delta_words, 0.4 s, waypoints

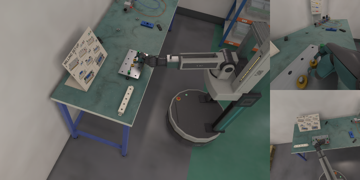R 99 1375 1227, -66 75 12, 15 -2 99, 19, tips 17 21 122, 15 74 123, 7 34 75, -7 29 68, -18 31 61. Base. Camera 1415, 6 83 55, 100 -7 0

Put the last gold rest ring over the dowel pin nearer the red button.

R up 10 near 1 open 15t495487500i500507500m499502510r499502508l500501507 B500500500
